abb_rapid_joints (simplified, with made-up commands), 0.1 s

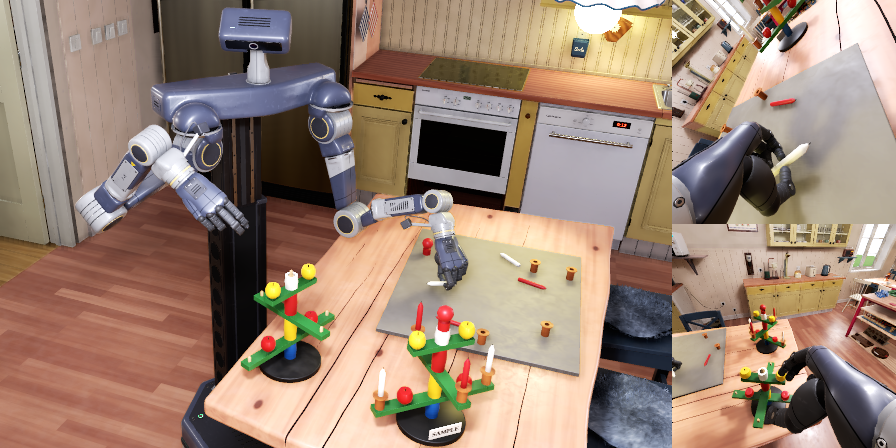R joints 74 78 -44 96 98 -90 32, 460 -302 363, 0 58 -82, 100 0 0, 46, tips 15 16 125, 23 77 126, 6 78 126, -10 40 66, -21 39 59. L joints 19 23 3 91 20 -83 -42, 528 306 29, 3 9 -100, -93 37 0, 1, tips 18 -35 106, 18 -58 107, 6 -44 65, -10 -41 58, -22 -41 52. Torso joints 691. Base. Camera 1664 -914 1063, -71 52 -46, 57 82 4
T_ROB_R: MoveAbsJ [74.2,78.0,-44.1,95.7,97.9,-89.6,31.9], v10, fine, tool0;
T_ROB_R: g_MoveTo 46.1;
T_ROB_R: Set_thumb [15.1,16.4,124.7];
T_ROB_R: Set_index [23.4,77.3,125.6];
T_ROB_R: Set_middle [6.2,77.7,125.7];
T_ROB_R: Set_ring [-9.8,40.3,65.9];
T_ROB_R: Set_little [-21.2,38.9,59.3];
T_ROB_L: MoveAbsJ [19.1,23.1,3.3,90.8,20.2,-83.1,-42.5], v10, fine, tool0;
T_ROB_L: g_MoveTo 1.2;
T_ROB_L: Set_thumb [17.7,-34.6,106.1];
T_ROB_L: Set_index [18.4,-57.8,107.3];
T_ROB_L: Set_middle [6.3,-43.9,64.9];
T_ROB_L: Set_ring [-9.9,-41.3,57.9];
T_ROB_L: Set_little [-21.8,-41.0,52.4];
Set_torso [691.5];
Set_base [0.0,0.0,0.0];

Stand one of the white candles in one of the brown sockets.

T_ROB_R: g_MoveTo 46.2;
T_ROB_R: Set_thumb [15.2,16.2,124.7];
T_ROB_R: Set_middle [6.2,77.3,125.7];
T_ROB_R: Set_ring [-9.9,40.8,65.4];
T_ROB_R: Set_little [-21.0,39.6,58.5];
T_ROB_L: MoveAbsJ [17.5,26.0,4.6,87.7,19.8,-83.7,-33.7], v150, fine, tool0;
T_ROB_L: g_MoveTo 0.0;
T_ROB_L: Set_thumb [17.7,-35.8,105.0];
T_ROB_L: Set_index [18.8,-55.8,107.1];
T_ROB_L: Set_middle [6.1,-44.0,66.9];
T_ROB_L: Set_ring [-9.9,-41.3,59.9];
T_ROB_L: Set_little [-20.8,-40.9,53.6];
Set_base [0.0,0.1,0.0];
